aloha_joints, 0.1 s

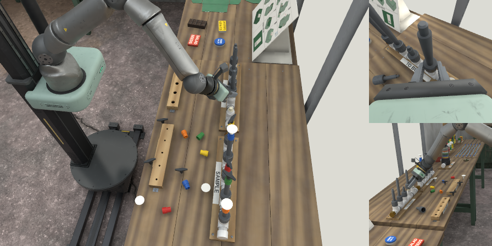R joints -9 51 -26 93 -82 -49 59, 724 19 111, 57 48 -67, 65 -76 0, 33. Torso joints 536. Camera 700 -746 959, -13 57 -81, 99 15 -5
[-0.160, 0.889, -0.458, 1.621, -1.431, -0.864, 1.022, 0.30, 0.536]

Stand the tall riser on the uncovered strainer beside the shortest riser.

[-0.153, 0.908, -0.448, 1.616, -1.412, -0.861, 1.001, 0.01, 0.536]
